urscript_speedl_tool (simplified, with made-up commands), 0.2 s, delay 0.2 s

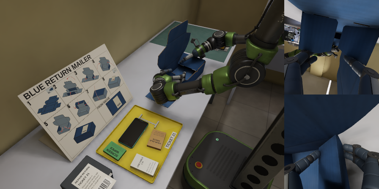R 261 623 1017, -63 74 23, 59 27 76, 53, tips 0 -35 137, 12 34 138, -12 36 139. L 185 581 834, 68 12 72, -73 12 67, 68, tips 0 40 145, 12 -45 147, -12 -45 147. Base. Camera 667, 1 66 75, 100 -1 0

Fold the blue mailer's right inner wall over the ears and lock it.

right: speedl(in_tool([-0.022, 0.040, 0.018, -0.19, 0.02, -0.17]), a=5)
right: rq_move(158)
right: set_thumb([0.000, 0.000, 0.000])
right: set_index([0.000, 0.000, 0.000])
right: set_middle([0.000, 0.000, 0.000])
left: speedl(in_tool([0.000, 0.000, 0.000, 0.00, 0.00, 0.00]), a=5)
left: rq_move(106)
left: set_thumb([0.000, 0.000, 0.000])
left: set_index([0.000, 0.000, 0.000])
left: set_middle([0.000, 0.000, 0.000])
set_base([0.000, 0.000, 0.00])
